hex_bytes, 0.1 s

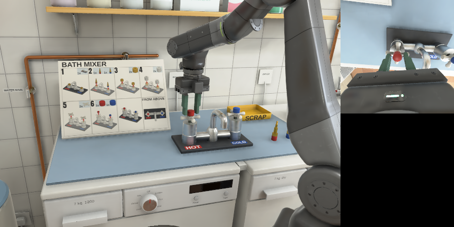R 82 329 895, 0 100 0, 90 0 43, 36. Base. Camera 471, 1 36 93, 100 -3 0

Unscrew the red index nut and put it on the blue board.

8007FA8057FF7FFA96AC5800800800
